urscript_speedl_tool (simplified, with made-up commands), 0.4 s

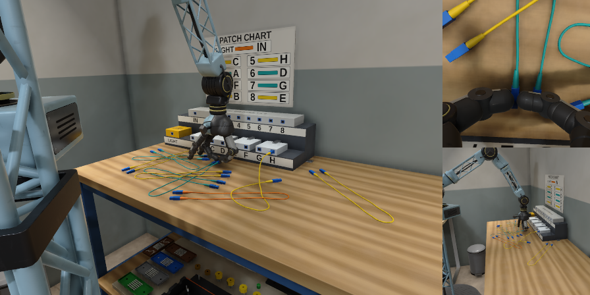R -21 328 955, -2 100 2, -81 -3 58, 2, tips 0 -15 158, 30 114 166, 0 11 160, -30 115 165. Base. Camera 347, -1 28 96, 100 4 0

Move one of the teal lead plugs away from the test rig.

speedl(in_tool([0.093, 0.127, -0.004, 0.01, 0.02, -0.76]), a=5)
rq_move(255)
set_thumb([0.000, 0.003, 0.000])
set_index([0.000, -0.024, 0.015])
set_middle([0.000, -0.003, -0.001])
set_ring([0.000, -0.014, 0.008])
set_base([0.000, 0.000, 0.000])
